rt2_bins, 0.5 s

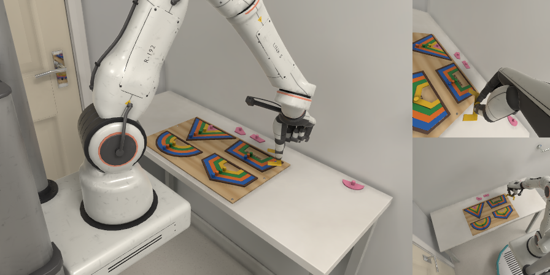R 596 -72 103, -1 3 -100, 93 38 0, 0, tips 21 52 177, 23 80 178, 9 64 89, -14 60 80, -31 59 72. Base. Camera -235 -553 690, 62 60 -51, 71 -70 3

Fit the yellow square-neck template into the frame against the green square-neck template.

0 133 145 132 130 129 58 255 128 128 128 128 128 128 128 128 128 128 128 128 128 128 128 128 128 128
